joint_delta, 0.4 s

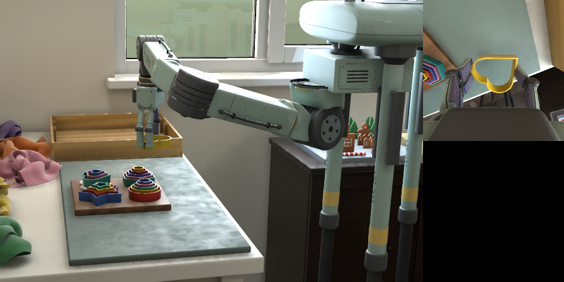R joints -23 105 76 109 -109 -97 -61, 595 -256 102, 0 -1 -100, -47 -88 1, 81. Torso joints 618. Base. Camera 872 1527 547, -24 -94 -24, -97 24 2

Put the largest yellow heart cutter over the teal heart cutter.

R438475496458531468970494
